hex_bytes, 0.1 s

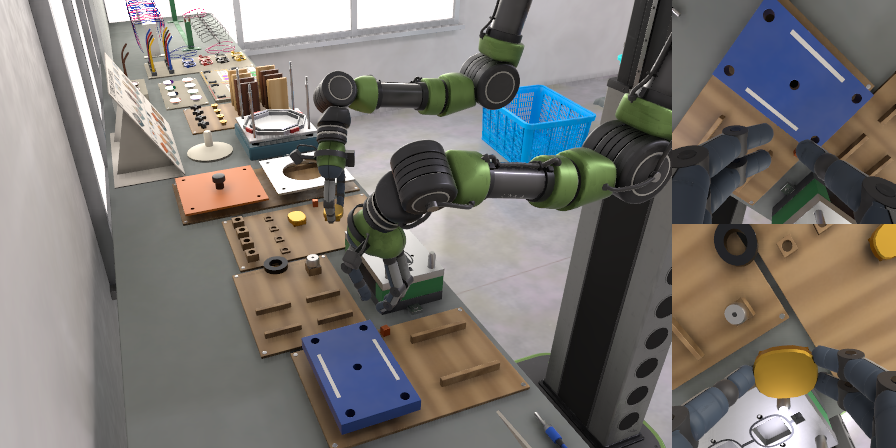R -24 614 1067, -1 100 0, 12 0 99, 43, tips 0 -30 145, 12 30 146, -12 30 147. L 45 571 719, 0 100 0, -82 0 57, 18, tips 0 18 145, 12 -17 146, -12 -17 146. Base. Camera 737, -1 52 85, 100 3 0

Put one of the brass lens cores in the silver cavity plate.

72F7487D07FD803752C7A800800800800800800800800800800800800800800800DA1800800800800800800800800800800800800
